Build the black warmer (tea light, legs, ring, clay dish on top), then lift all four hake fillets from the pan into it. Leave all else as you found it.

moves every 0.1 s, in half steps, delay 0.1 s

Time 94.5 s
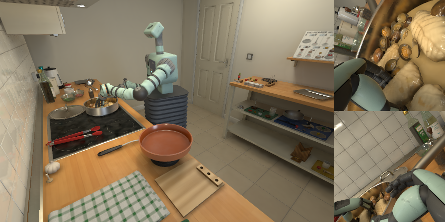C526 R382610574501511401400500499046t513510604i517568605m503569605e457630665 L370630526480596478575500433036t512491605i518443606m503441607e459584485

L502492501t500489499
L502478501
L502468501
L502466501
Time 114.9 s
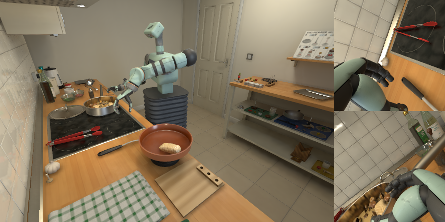C526 R382610574501510401400500499046t513510604i518569605m503569605e431616685 L443590437509595471595500530044t513489605i518432605m503433605e530529475

L430498588502536501500
L435500588502536501500
L436500591502536501500
L438500592500536500500e444496487
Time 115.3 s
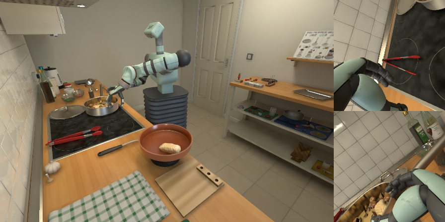C526 R382610574501510401400500499046t513510604i518569605m503569605e431616685 L428591456501596470600500503044t513489605i518432605m503433605e521529471

L438500592500536500500
L439500593500536500500
L441502593502536501500
L444502593501534503500
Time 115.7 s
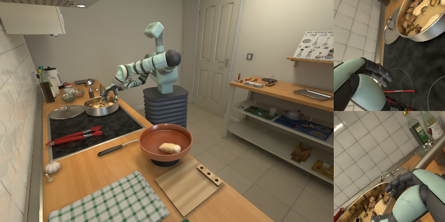C526 R382610574501510401400500499046t513510604i518569605m503569605e431616685 L413592476494596471597499476044t513489605i518432605m503433605e507529468

L446502594502534501500
L445502595502534501500e418498507
L445502595500534500500
L447502594499534502500
